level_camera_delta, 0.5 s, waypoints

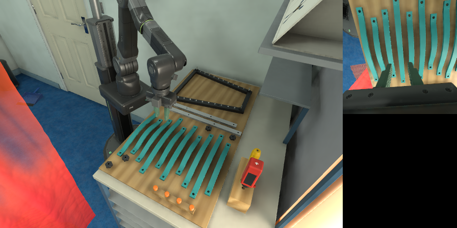R -34 553 605, 1 100 0, 88 0 -48, 34. Base. Camera 745, 1 67 74, 100 -1 0

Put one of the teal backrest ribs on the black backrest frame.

R504650504500500501500 B500500500
